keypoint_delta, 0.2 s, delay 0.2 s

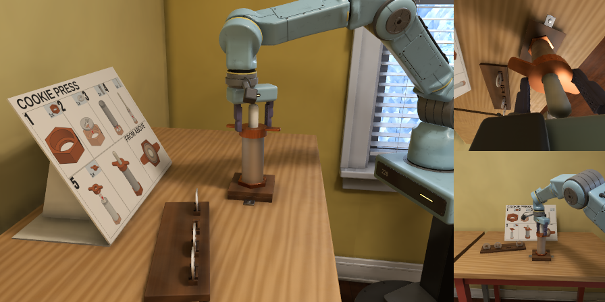R 31 232 842, 0 100 0, 93 0 36, 61. Base. Camera 1256, 0 33 95, 100 0 0

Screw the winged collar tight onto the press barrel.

R503499527514500567486500434 B500500500
